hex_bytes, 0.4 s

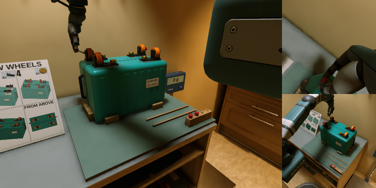R -277 101 694, 12 92 -38, -47 39 80, 4, tips 16 33 124, 17 58 125, 6 45 63. Base. Camera 399, 0 41 91, 100 -1 0

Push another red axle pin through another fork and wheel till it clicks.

80880A828800800800FFF800800800800800800800800800800800800
